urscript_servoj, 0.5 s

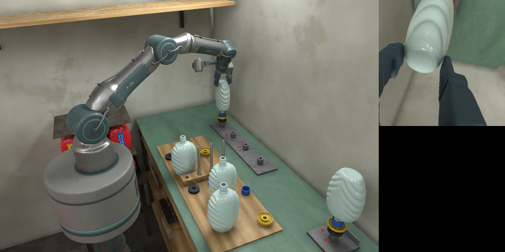R joints -17 54 54 32 63 -79, 735 342 293, 5 52 -86, -99 12 1, 60. Torso joints 249. Base. Camera 66 -1010 867, 30 82 -49, 93 -37 -5
servoj([-0.3003, 0.9391, 0.9360, 0.5647, 1.1017, -1.3715])
rq_move(84)
set_torso([0.249])
set_base([0.000, 0.000, 0.0000])

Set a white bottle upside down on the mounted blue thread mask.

servoj([-0.2899, 0.9750, 0.8650, 0.5654, 1.1855, -1.4701])
rq_move(112)
